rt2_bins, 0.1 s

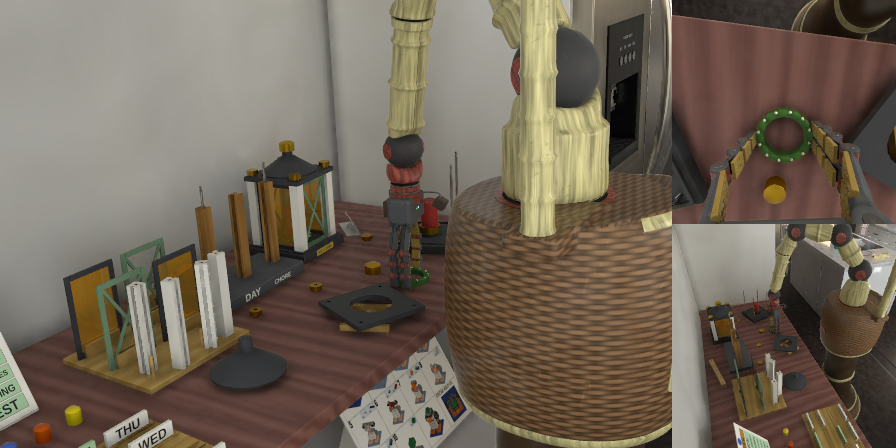R 472 -240 18, 0 0 -100, -21 98 0, 85. Base. Camera -476 1175 697, 60 -74 -31, -79 -61 -7

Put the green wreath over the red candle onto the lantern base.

0 128 128 137 128 128 128 114 128 128 128
